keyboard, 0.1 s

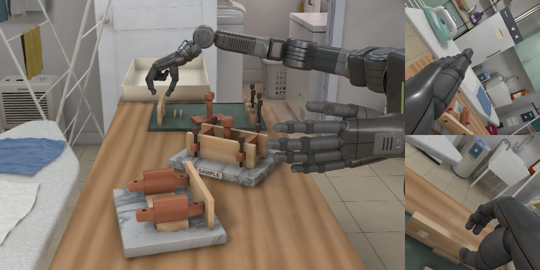R -135 416 1514, -19 98 0, -98 -19 -2, 29, tips 15 25 124, 23 69 125, 6 69 125, -10 40 66, -22 39 60. L 170 222 700, -58 -6 81, 81 -14 57, 28, tips 55 -104 74, 26 -141 101, 5 -153 102, -17 -145 97, -40 -123 85. Base. Camera 506, 0 35 94, 100 0 0

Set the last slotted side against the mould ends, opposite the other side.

-
